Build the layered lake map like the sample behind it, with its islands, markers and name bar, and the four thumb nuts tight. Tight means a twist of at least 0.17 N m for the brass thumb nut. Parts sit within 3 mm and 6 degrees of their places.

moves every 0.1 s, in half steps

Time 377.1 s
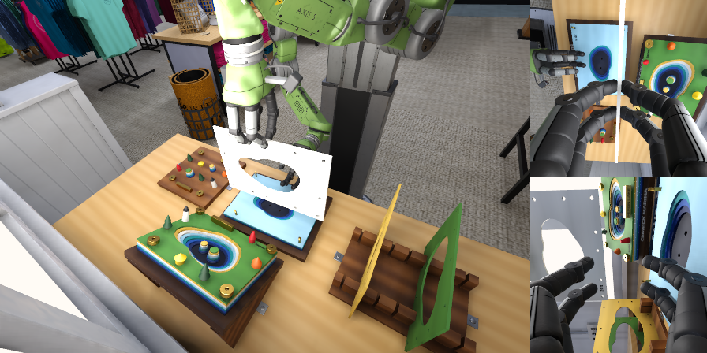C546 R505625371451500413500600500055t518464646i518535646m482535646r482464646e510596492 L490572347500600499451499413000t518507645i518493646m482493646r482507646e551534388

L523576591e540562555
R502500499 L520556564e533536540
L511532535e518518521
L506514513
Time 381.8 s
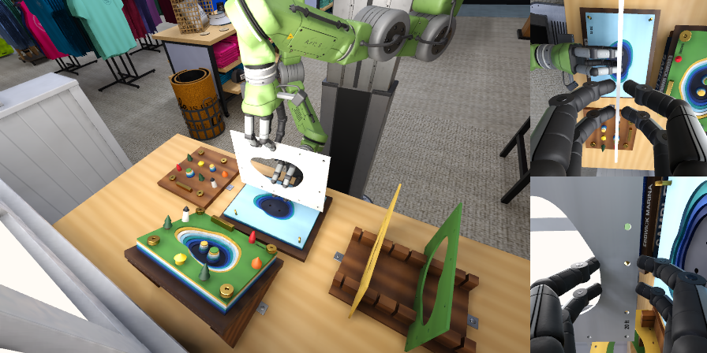C546 R499626360450499413499600499040t518472646i518528646m482528646r482471646e515597484 L494585361500600500451500413009t518513645i518488646m482488646r482512645e558544397

Lt500501501i500497501m500498501r500502501
Lt500502501r500502501
Lm500498500
L503492501
L503480501m500499500
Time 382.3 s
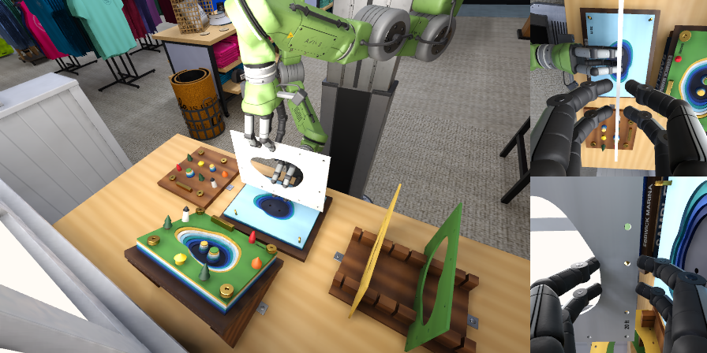C546 R499626360450499413499600499040t518472646i518528646m482528646r482471646e515597484 L494584361500600500451500413013t518514646i518485647m482485646r482514646e558544397

L503470501
R501498502502500499500 L506464499500496500500
R502498504506500495500 L519472485500486500500
R501498508516500491500 L542494462500468500500
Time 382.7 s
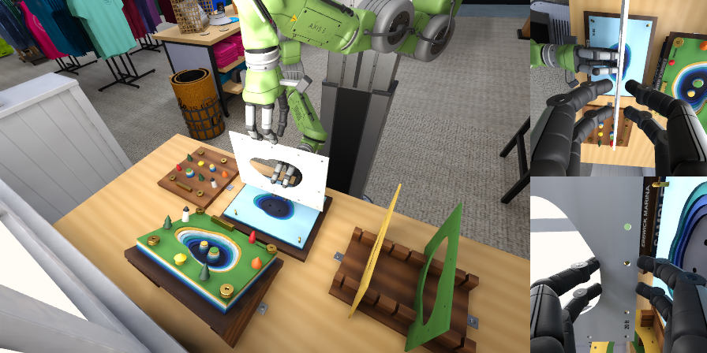C546 R499626360450503413501600503040t518472646i518528646m482528646r482471646e515597484 L496578359500600500458500409013t518515646i518485647m482485646r482514646e559540397

R504498514530502484500 L565514438500448500500
R504498520542502477500 L583522421500434500500
R507498521551500471500 L594524410500426500500
R508500523557500466500 L601528402499420498500
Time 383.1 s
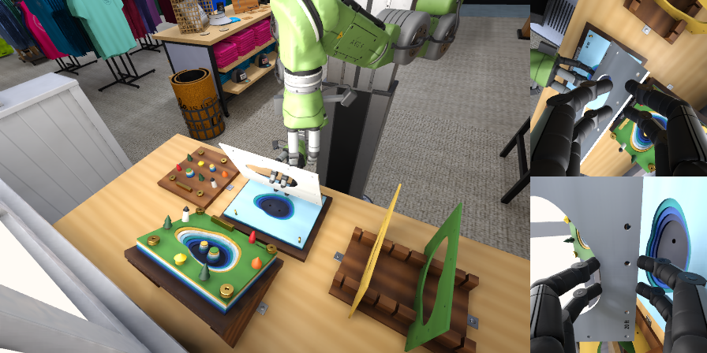C546 R499627364453539421519592534040t518472646i518528646m482528646r482471646e514596490 L514583341499600500506500400013t518515646i518485647m482485646r482514646e567545391

R510502522563498463500e512504473 L604530399499416498500e537524460
R510504522563498463500e515506445 L603530397499416498500e537514460
R510504522563498465500e513504422 L601528398500416500500e536502458
R508502523565498464500e509498402 L597524404498420501500e531504456
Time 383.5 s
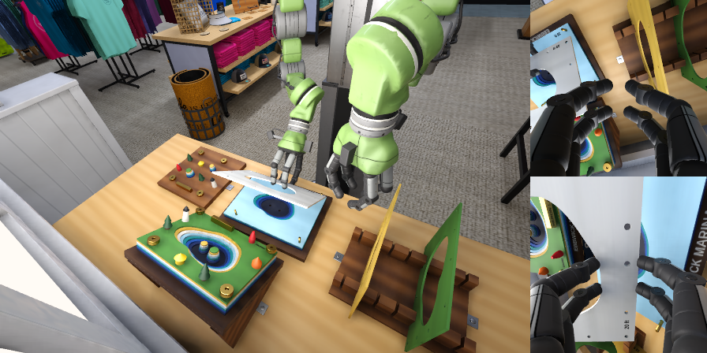C546 R501629370470580448539560570040t518472646i518528646m482528646r482471646e517596480 L536589319500600501564501423013t518515646i518485647m482485646r482514646e575548382

R506504524565500464500e501494390 L583524421497432499500
R503504523563502465500 L559524445497452499500
R503506521558502468500t501520493i499470488m499470488r499531488 L533524470497472499500
R501508517547502473500i499470488m499470489r499531488 L513526490
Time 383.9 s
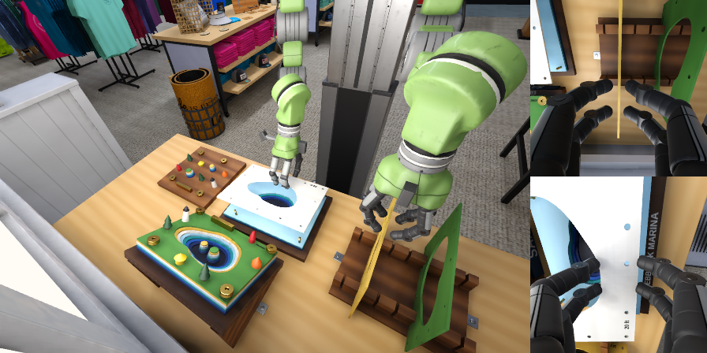C546 R503631375493599487548515586040t518472646i518528646m482528646r482471646e516594458 L547595308500600500584500446013t518515646i518485647m482485646r482514646e579552376

R499512513535502480500i499470489m499470489r499531488 L503522501499498498500
R500516509519502489500i499470489m499470489r499531488
R498518505507500497500i499470489m499470489r499531488 L498500505
R500518504i499470489m499470489r499531488
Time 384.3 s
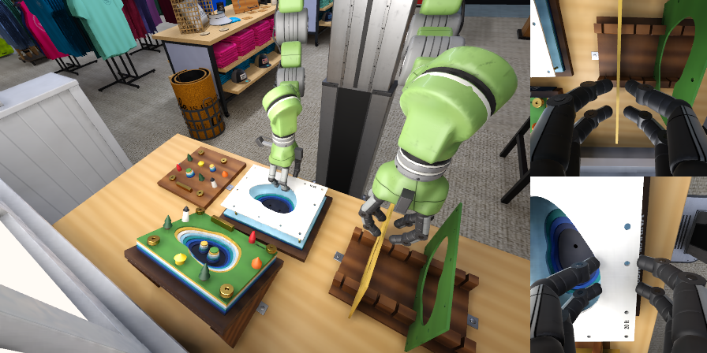C546 R503635376500600499549501587040t518472646i518528646m482528646r482471646e514591451 L547597308501600500584499446013t518515646i518485647m482485646r482514646e579554376

R501514502i499470489m499470489r499531488
R501508502i499470489m499470489r499531488
R499502503i499470489m499470489r499531488
Ri499470489m499470489r499531488
Ri499470489m499470489r499531488
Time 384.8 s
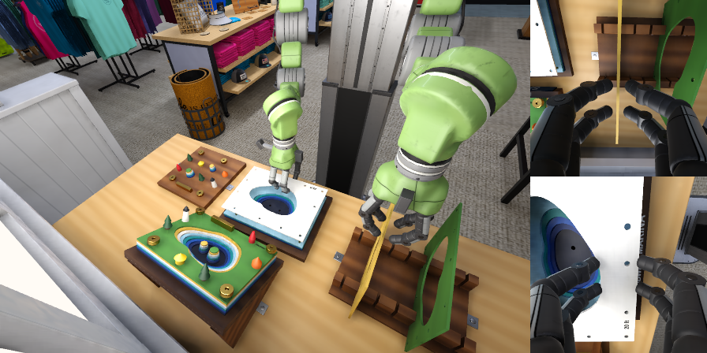C546 R503636376500600500549501587040t518472646i518528646m482528646r482471646e514592451 L547597308501600500584499446013t518515646i518485647m482485646r482514646e579554376

Ri499470489m499470489r499531488
Ri499470489m499470489r499531488
Ri499470489m499470489r499531488
Ri499470489m499470489r499531488
R499498503i499470488m499470489r499531488 L499498503
Ri499470488m499470489r499531488 L497498503
Ri499470489m499470489r499531488
Ri499470489m499470489r499531488
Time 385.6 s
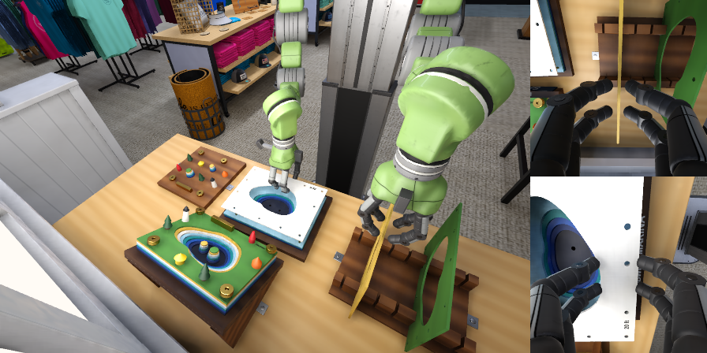C546 R503636377500600499549501587040t518472646i518528646m482528646r482471646e514592451 L546597308501600500584499446013t518515646i518485647m482485646r482514646e579554376

Ri499470489m499470489r499531488
Ri499470488m499470489r499531488
Ri499470488m499470489r499531488 L501504502
R498502501i499470489m499470489r499531488 L501510502
R498504501i499470489m499470489r499531488 L502520504
R501504502i499470489m499470489r499531488 L502528504
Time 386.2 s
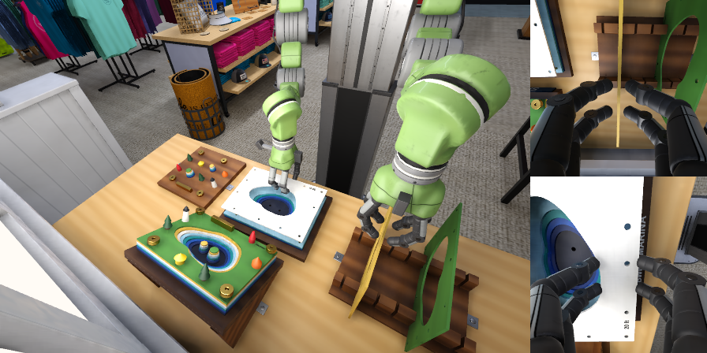C546 R503637376500600499549501587040t518472646i518528646m482528646r482471646e514592451 L546600308500600500584500446013t518515646i518485647m482485646r482514646e579555376

Ri498470488m498470489r498531488 L503530501
R499502503i498470488m498470489r498531488 L501526502
R499504503i498470488m498470489r498531488 L501516502
R499506503i498470489m498470489r498531488 L500506504
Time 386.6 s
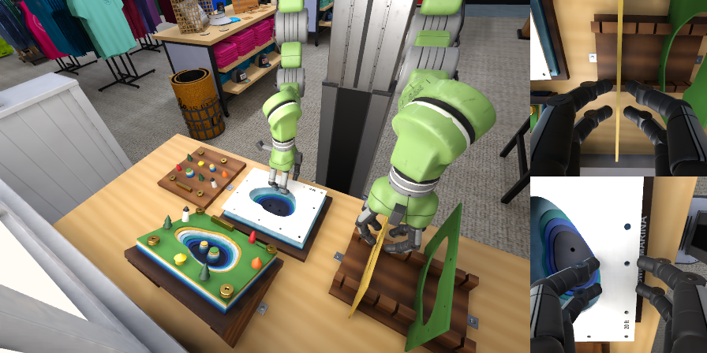C546 R503638376500600500549501587040t518472646i518528646m482528646r482471646e514592451 L547606308501600500584499446013t518515646i518485647m482485646r482514646e579559376

R501504502i498470489m498470489r498531488 L499500503
R501502502i498470488m498470489r498531488
Ri498470488m498470489r498531488 L501498502
Ri498470488m498470489r498531488
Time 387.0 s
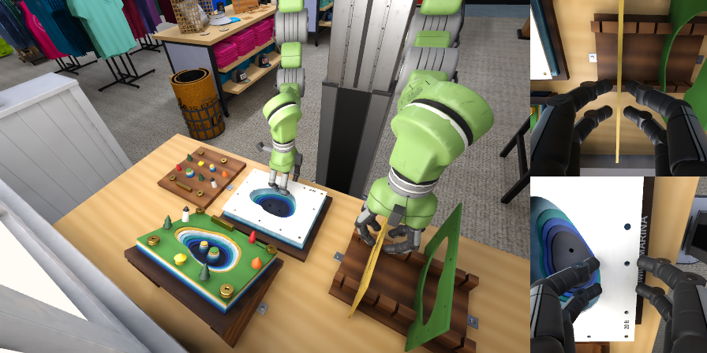C546 R503639376500600500549501587040t518472646i518528646m482528646r482471646e514592452 L547606308501600500584499446013t518515646i518485647m482485646r482514646e579559376

Ri498470489m498470489r498531488
Ri498470489m498470489r498531488
Ri498470488m498470489r498531488 Lt500499500i500502500m500501500r500499500
R500502504i498470488m498470489r498531488 Lt500495500i500505500m500505500r500495500
R500506504i498470488m498470489r498531488 Li500505500
R501510502i498470489m498470489r498531488 Lt500495500i500505500m500505500r500495500
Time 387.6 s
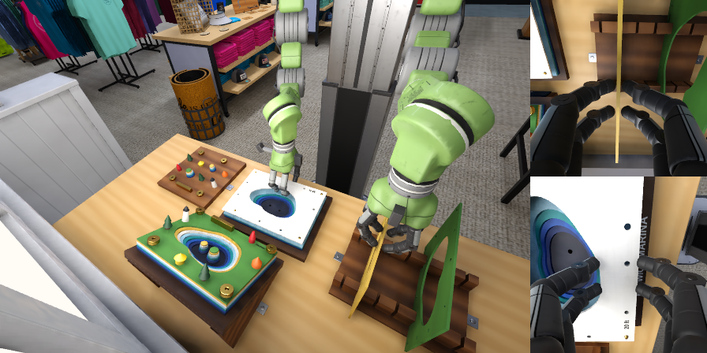C546 R503640376500600499549501587040t518472646i518528646m482528646r482471646e514592452 L547606308501600500584499446005t518510646i518489647m482489647r482511647e579559376

R501512502i498470489m498470489r498531488 Lt500495500i500506500m500505500r500495500
R501512502i498470488m498470489r498531488 Lt500495500i500505500m500505500r500495500
R501508502t501517495i499474491m499474491r499527491 Lt500501500i500501500m500502500r500498500
R499502503t500507498i499489497m499489497r499512497 Lt500493496i500512494m500510495r500490495
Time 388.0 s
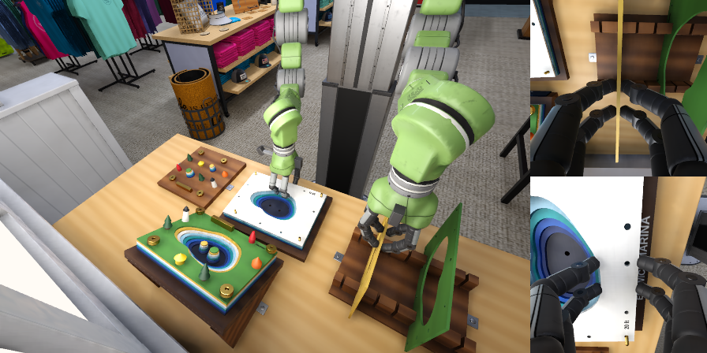C546 R503642376500600499549501587041t519472646i518528646m482528646r482471646e514593452 L547606308500600500584499446002t518509647i518491648m482491647r482508647e579559376

Rt500499500i500500501m500500501r500500501 Lt500485492i500523487m500522488r500478488
Ri500501500m500501500r500499500 Lt500478487i500532479m500531480r500469480
Rt500499500i500501500m500501500r500498500 Li500531481
Rt500498500i500502500m500502500r500498500 Lt500479488
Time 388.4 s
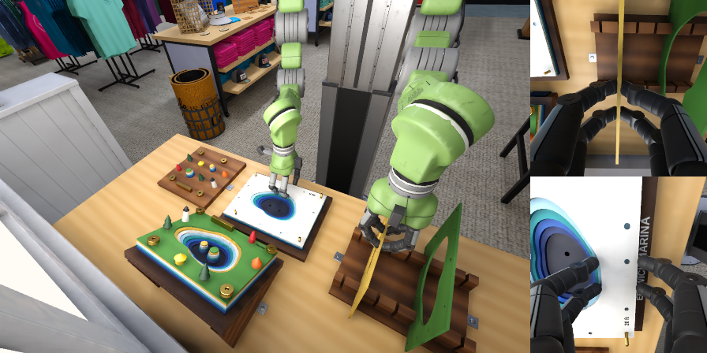C546 R503642376499600499549501587045t518470646i518530646m482530646r482469646e514593452 L546606308500600500584500446000t518504645i518496645m482496645r482504645e579559376

Ri500503500 Lt500482490i500527483m500526484r500473483
Rm500502500r500498500
Rt500499500i500502500m500502500
Rt500499500r500499500
Rr500499500
L500494504
L500488504
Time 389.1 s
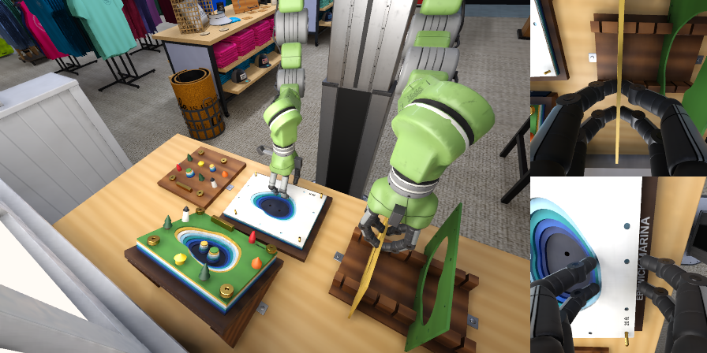C546 R503642376499600499549501587050t518467646i518533646m482533646r482467646e514593452 L547606308501600500584499446000t518506646i518494646m482494646r482506646e579559376

R501496502 L499462503
R501494502 L499434498501500502500
R501482502 L492396486
R501468502498500501500 L483368472t500479488i500530481m500529482r500470481
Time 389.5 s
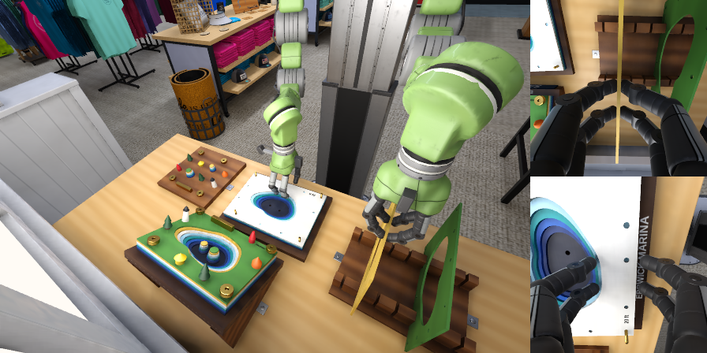C546 R503641376499600499549501587050t518467646i518533646m482533646r482467646e514593452 L546593307500600500584500446000t518507646i518493646m482493646r482507646e578551374

R501460502494500505500 L477356462
R502460504484500509500 L474358457
R503470501471500517500 L476374460
R503482501455500527500 L477390469498502501500
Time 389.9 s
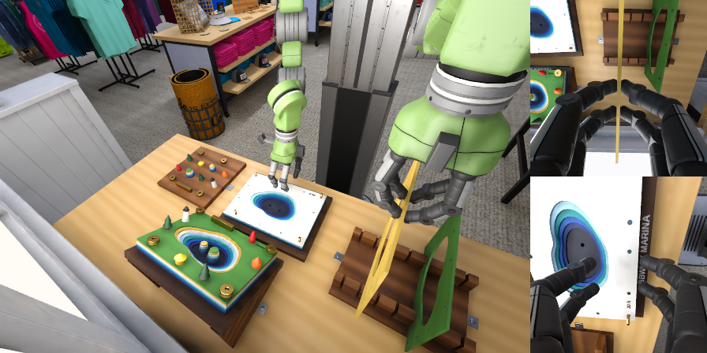C546 R503633376492599487548515586050t518467646i518533646m482533646r482467646e516593458 L541564297500600501584500446000t518507646i518493646m482493646r482507646e573526363

R507488501444500531500 L471426493498514501500
R509488500438500534500 L458464519498530501500
R506490499437500535500e500502568 L437492541498550501500e466502513
R505492498435500536500e481494609 L413498556498570501500e457510521
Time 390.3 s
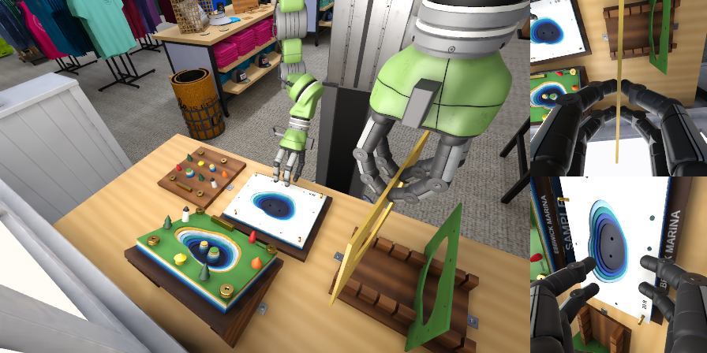C546 R504630374469581450539559570050t518467646i518533646m482533646r482467646e517597481 L532554299500600500571500429000t518507646i518493646m482493646r482507646e567518363

R504494498432498535500e472486595 L401500562498580501500e450506525
R504494498432498535500e482486554 L395500564498584501500e448500525
R505496498437498535500e481494526 L398502565500584500500e445500524
R509496496437498537500e486498513 L401500568500584500500e445498524
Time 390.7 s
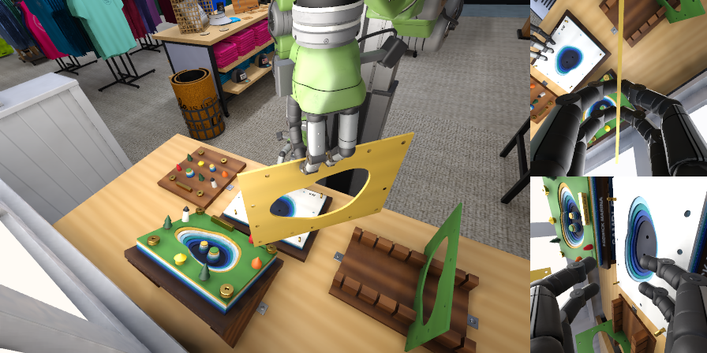C546 R503628372453539421520592534050t518467646i518533646m482533646r482467646e511594495 L509555312500600500518500402000t518507646i518493646m482493646r482507646e557518368

R511496495444496531500e491506489 L407512581500582500500e449512534
R510496493454496525500 L413528595499580503500
R507498497471498517500 L439552613501566502500
R504498500484500509500 L466572625500546500500
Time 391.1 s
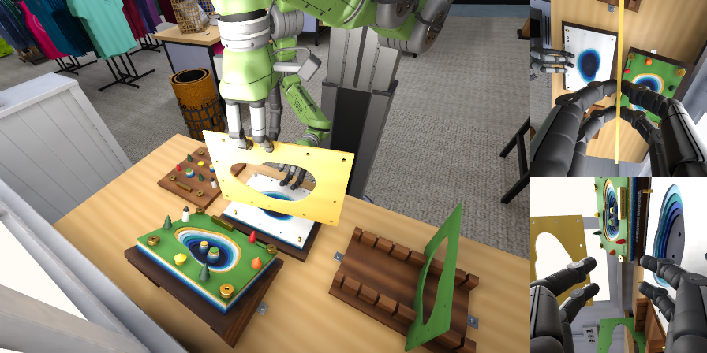C546 R505626371451503413501600503050t518467646i518533646m482533646r482467646e510595492 L491561332500600500462500408000t518507646i518493646m482493646r482507646e548524378

L495584622500526500500
L515584612
L524574592e539564559
L522562574e536542545
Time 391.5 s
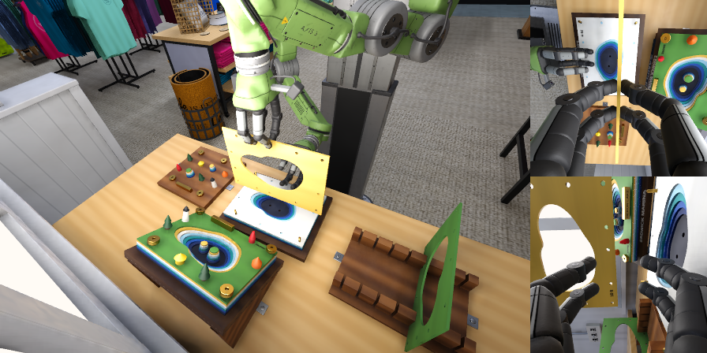C546 R505626371451500413500600500050t518467646i518533646m482533646r482467646e511596492 L492579356500600499451499413000t518507646i518493646m482493646r482507646e555541394

L512538543e522520525
R502500499 L505518517
hold
hold
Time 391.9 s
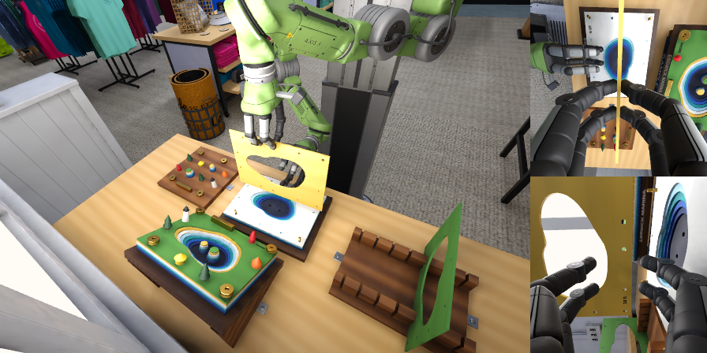C546 R505626371451500413500600500050t518467646i518533646m482533646r482467646e511596491 L493584361500600500451499413000t518507646i518493646m482493646r482507646e558544397

hold
hold
hold
L503498503
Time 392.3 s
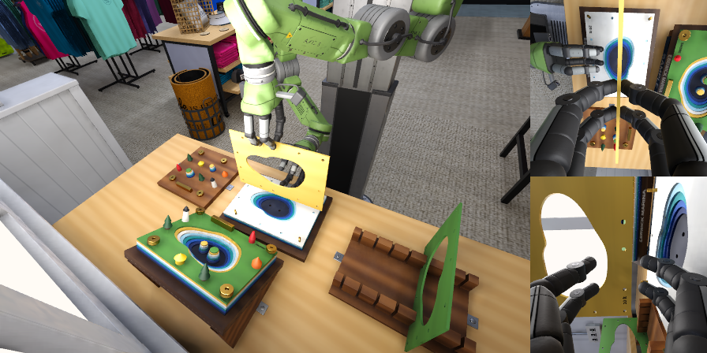C546 R505626371451500413500600500050t518467646i518533646m482533646r482467646e511596491 L493584361500600500451500413000t518507646i518493646m482493646r482507646e558543397

hold
hold
R503500501
hold
hold
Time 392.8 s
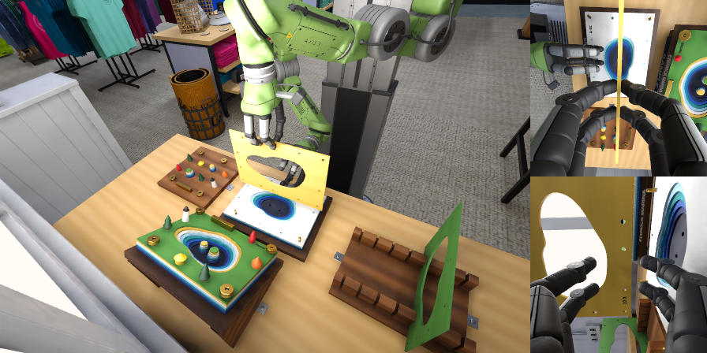C546 R505626371451500413500600500050t518467646i518533646m482533646r482467646e511596491 L493584361500600500451500413000t518507646i518493646m482493646r482507646e558543397

R496498491
R487498480
R479500468501498502500
R475502463
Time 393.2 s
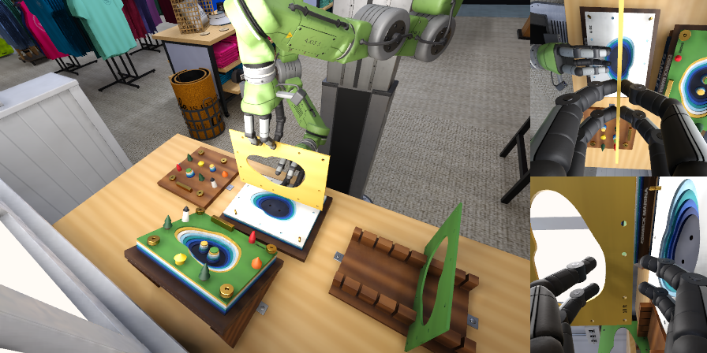C546 R501626365451500413499600501050t518467646i518533646m482533646r482467646e513596489 L493584361500600500451500413000t518507646i518493646m482493646r482507646e558543397

R478500466
R485498476
R493498485
R499498492
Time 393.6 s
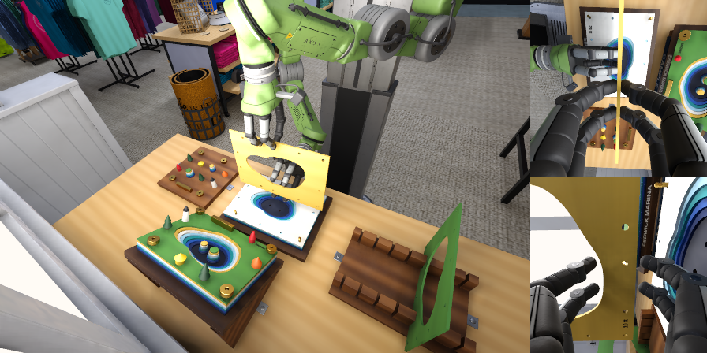C546 R498626360451500413499600500050t518467646i518533646m482533646r482467646e515597485 L493584361500600500451500413000t518507646i518493646m482493646r482507646e558543397

R499500498
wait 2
Rt500502500i500498500m500498500r500503500
R503498501498500501500t500507500i500492500m500492500r500508500
Rt500511500i500489500m500489500r500512500
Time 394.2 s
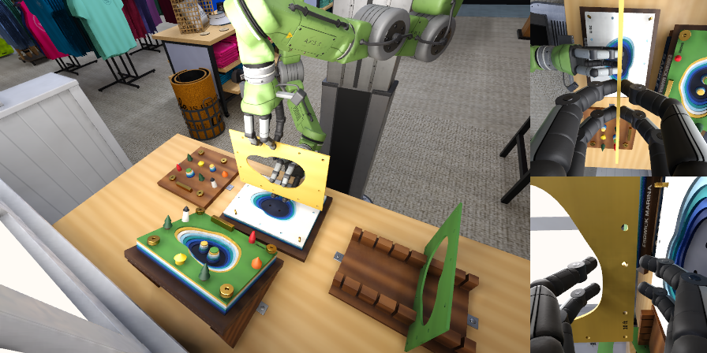C546 R498626360451500413499600500046t518469646i518531646m482531646r482469646e515597485 L493584361500600500451500413000t518507646i518493646m482493646r482507646e558543397

Rt500502500i500496499m500496499r500504499
Rt500508498i500487496m500486496r500514496
Rt500517494i500474490m500474490r500526490
Rt500522492i500469488m500469488r500532487
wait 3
Lt500489494i500517492m500516492r500484492
Lt500499500i500501500m500501500r500499500
Lt500501500i500499500m500499500r500501500
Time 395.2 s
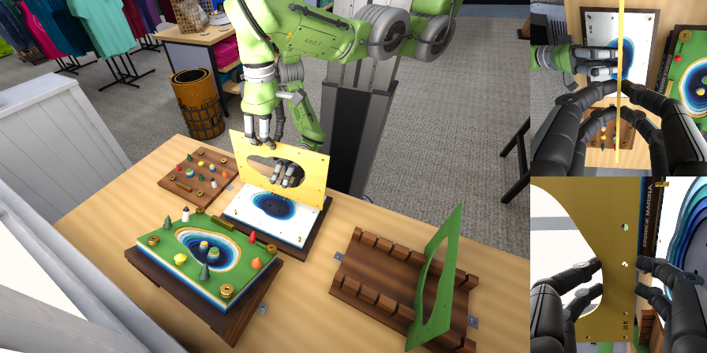C546 R498626360451499413499600500035t518474646i518526645m482526645r482474646e515597485 L493584361500600500451500413000t518508647i518492647m482492647r482508647e558543397

Lt500501500i500499500m500499500r500501500
Lt500502499i500499499m500499499r500501499
Lt500502499i500498499m500498499r500502499
Lt500506500i500494500m500494500r500506500
Lt500505500i500494500
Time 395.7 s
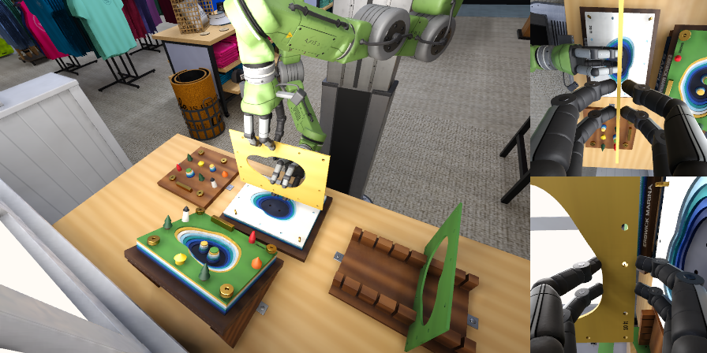C546 R498626360451499413499600500035t518474646i518526645m482526645r482474646e515597485 L493584361500600500451500413007t518512646i518489646m482489646r482511646e558543397

Li500496500
Lt500501500
hold
hold
L503492501
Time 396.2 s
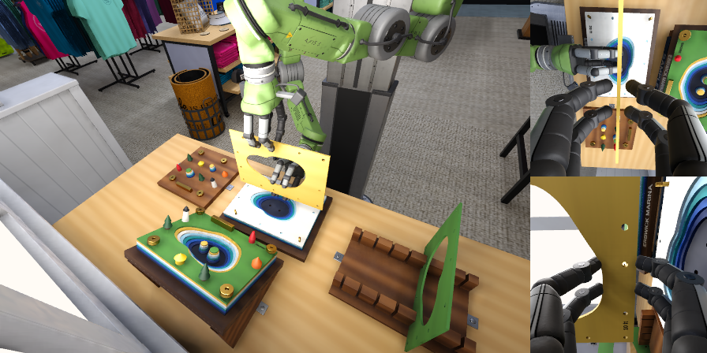C546 R498626360451499413499600500035t518474646i518526645m482526645r482474646e515597485 L493584361500600500451500413014t518515646i518485646m482485647r482515647e558543397

L503480501
L504470500
L507464497500498500500
R502500504507500497500 L523472483500488500500
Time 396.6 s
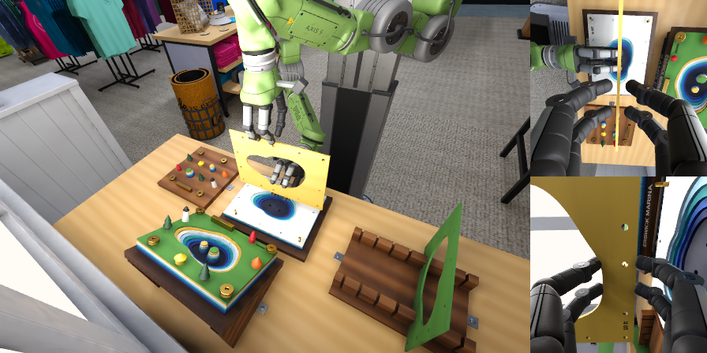C546 R498626360451500413499600500035t518474646i518526645m482526645r482474646e515597485 L494578361500600500453500412014t518515646i518485646m482485647r482515647e558540397

R501500508518500492500 L548492459500474500500
R505498515530502484500 L575510438500460500500
R506496519540502478500 L593516419500450500500
R509498520549500472500 L604520410500442500500
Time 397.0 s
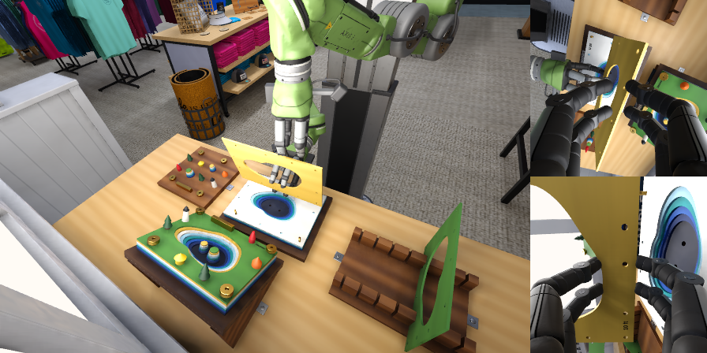C546 R498627363452527417512596524035t518474646i518526645m482526645r482474646e514596490 L510580346499600500482500402014t518515646i518485646m482485647r482515647e566542393

R510500522555500467500 L616522400500436500500
R510502522561500464500 L620524396499432498500
R510504522563500465500 L621524394499432498500
R511504524565500464500 L621524394499432498500
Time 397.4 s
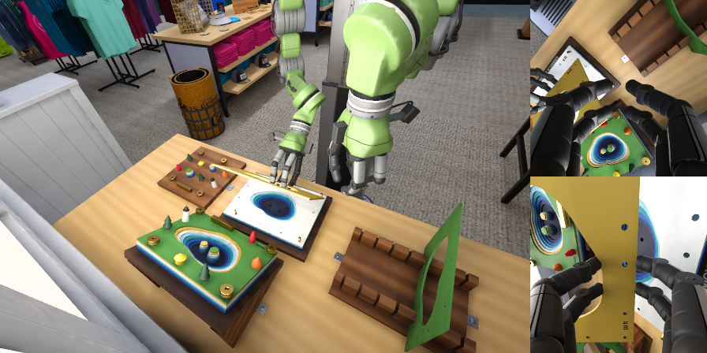C546 R500629369465571439534571562035t518474646i518526645m482526645r482474646e516594485 L536585324499600500532500405014t518515646i518485646m482485647r482515647e575547386

R508504523565500464500e506498449 L621524394499432498500e538506448
R506506524564500463500e501490394 L621524394499432498500e538502442
R505506522565502464500 L617522398497434499500
R506506519560502467500 L605520407497440499500
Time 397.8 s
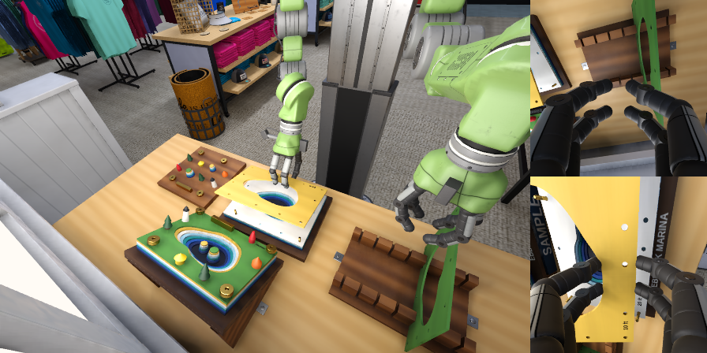C546 R503631374487597477547526584035t518474646i518526645m482526645r482474646e517592465 L561591301500600500573501431014t518515646i518485646m482485647r482515647e583549373

R503508516550502474500 L580518429497454499500
R499514513536502482500 L551518458497470499500
R499516512519502489500 L523524483
R497516508 L505524498497496499500
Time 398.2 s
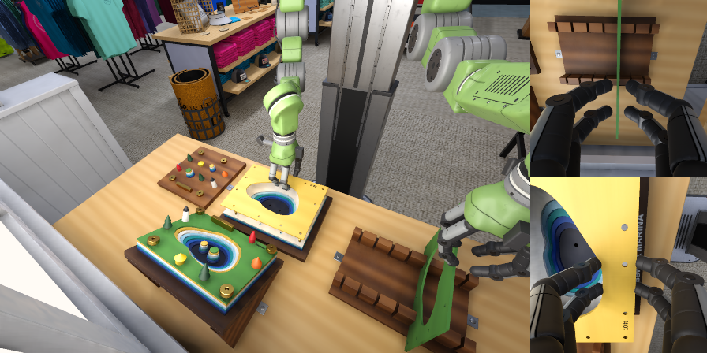C546 R503634377500600499549501587035t518474646i518526645m482526645r482474646e514588453 L571596292500600500584500446014t518515646i518485646m482485646r482515647e588551366

R499518507 L498514505
R499514503 L498502505
R501508502
hold
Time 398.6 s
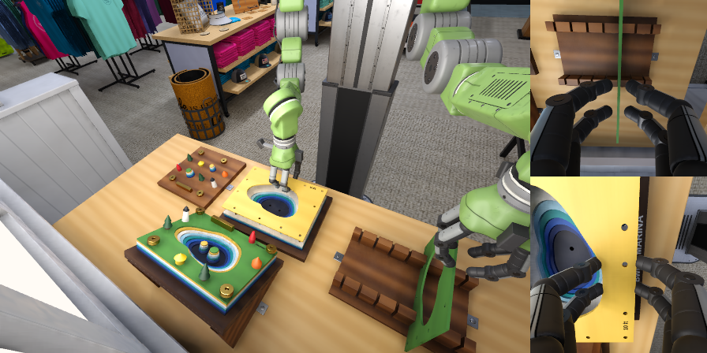C546 R503637377499600499549501587035t518474646i518526645m482526645r482474646e514588453 L570597293500600500585500447014t518515646i518485646m482485646r482515647e588553366

R500500500500500500500
hold
hold
hold
R500498504
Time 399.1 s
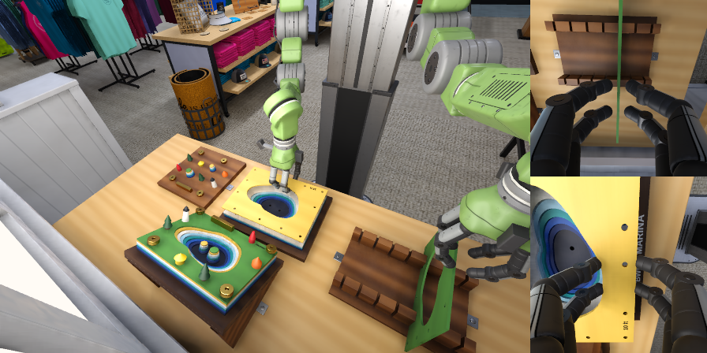C546 R503637377500600499549501587035t518474646i518526645m482526645r482474646e514588453 L570597292500600500584500446014t518515646i518485646m482485646r482515647e588553366

hold
R498498505
hold
hold
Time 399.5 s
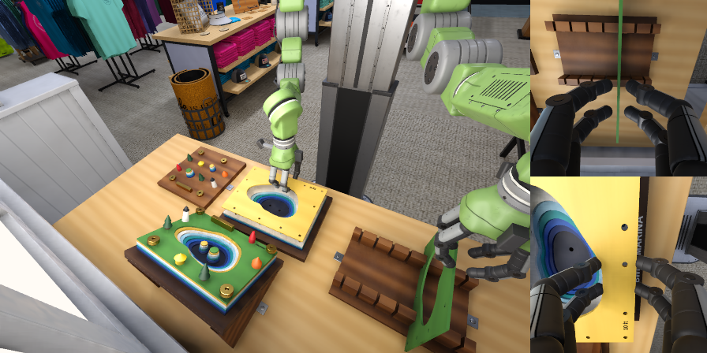C546 R503637377500600499550501587035t518474646i518526645m482526645r482474646e514589453 L570597292500600500584500446014t518515646i518485646m482485646r482515647e588553366

Ri499471489r499531487
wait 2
L499502503
R499500503 L501508502
R499504503 L501518502
R497504503498500501500 L501528502
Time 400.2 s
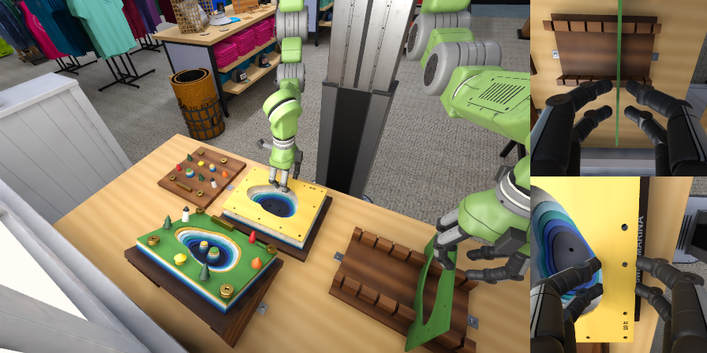C546 R503637377500600499549501587035t518474646i518526645m482526645r482474646e514589453 L571600292500600500584500446014t518515646i518485646m482485646r482515647e588554366

R499504503 L500530504
R499504503 L500524504500500500500
R499504503 L500516504
R500504504 L499508503
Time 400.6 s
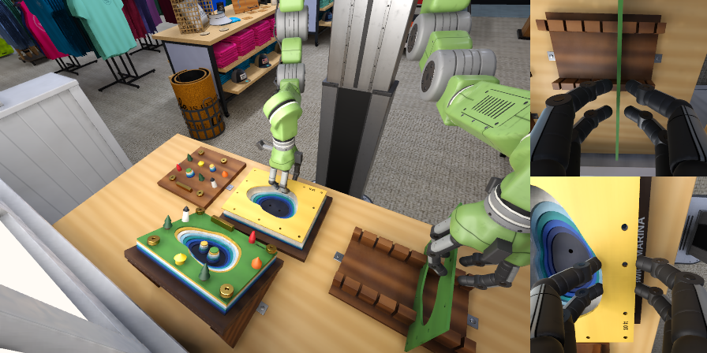C546 R503639377499600499549501587035t518474646i518526645m482526645r482474646e514589453 L571605292500600500584500446014t518515646i518485646m482485646r482515647e588558366

R500504504
R500504504
R499502503
hold
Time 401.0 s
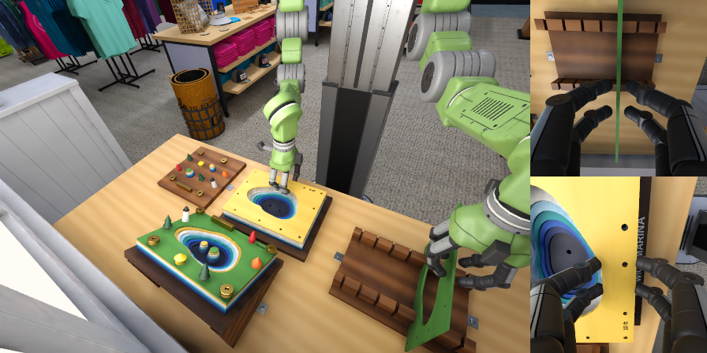C546 R503640377499600499549501587035t518474646i518526645m482526645r482474646e514589454 L570606292500600500584500446014t518515646i518485646m482485646r482515647e588558366

hold
R499500503 Lm500501500r500498500
R499504503 Lt500496500i500504500m500505500r500495500
R499506503 Lr500495500
R499508503t501516495i499478493m499477493r499524492 Lt500496500i500504500m500505500r500494500
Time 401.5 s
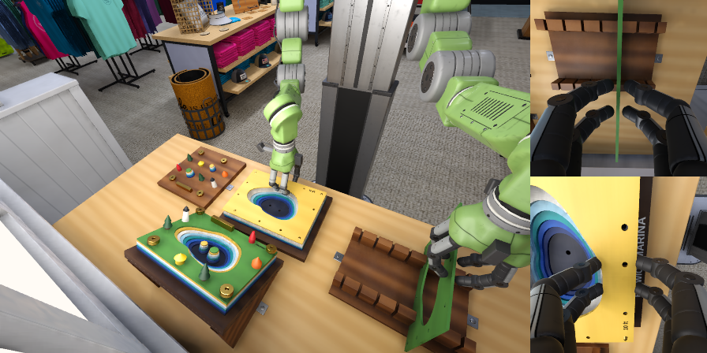C546 R503640377499600499549501587035t518474646i518526645m482526645r482474646e514589454 L571606292500600500584500446009t518512646i518487646m482488647r482512647e588558366

R499506503t500505498i500492498m500492498r500508498 Lt500496500i500504500m500505500r500494500
Rt500499500i500501500m500501500r500499500 Lt500496500i500504500m500505500r500494500
Rt500499500i500501500m500501500r500499500 Lt500496500i500504500m500502500r500498500
Rt500498500i500501500m500501500r500499500 Lt500496500i500500501m500500499r500499499
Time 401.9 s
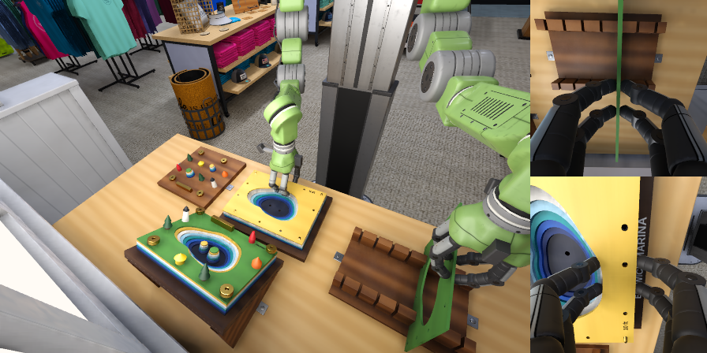C546 R503641377499600499549502587040t518472646i518528646m482528646r482472646e514590454 L570606292500600500584500446002t518508647i518490647m482490647r482508648e588558366

Ri500501500m500501500r500499500 Lt500493497i500511495m500513494r500486494
Lt500486492i500523487m500525486r500475486
Lt500480487i500532479m500534479r500467479
Li500531481m500532480
Lt500481489i500530482r500469480
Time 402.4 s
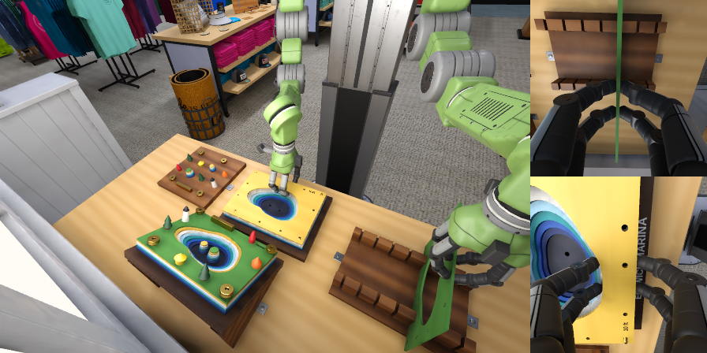C546 R503641377499600499549502587042t518471646i518529646m482529646r482471646e514590454 L570606292500600500584500446000t518506645i518492646m482492646r482506646e588558367

L501494502
L499478503
R501496502 L499456503
R501490502 L497422497
